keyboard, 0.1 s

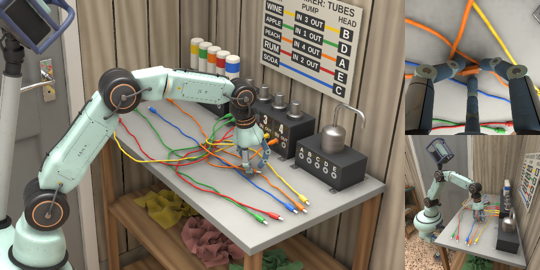R 168 950 1555, 20 98 4, 62 -10 -78, 27, tips 0 -21 147, 18 11 146, -19 11 146. Base. Camera 975, 1 48 88, 100 -1 0

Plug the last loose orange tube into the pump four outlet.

> f2
